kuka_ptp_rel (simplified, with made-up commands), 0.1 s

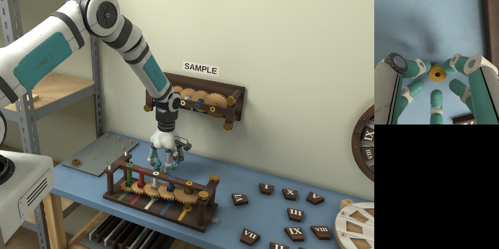R joints 28 54 88 0 39 -122, 580 -281 39, 0 0 -100, -6 100 0, 37, tips 0 -27 147, 25 -8 147, 16 21 146, -16 21 147, -25 -8 147. Torso joints 778. Base. Camera -422 -462 688, 90 10 -43, 14 -99 6

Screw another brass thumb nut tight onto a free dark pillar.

PTP_REL {A1 -0.19, A2 0.67, A3 -0.17, A4 0.00, A5 -0.50, A6 0.19}
GRIP(37.9)
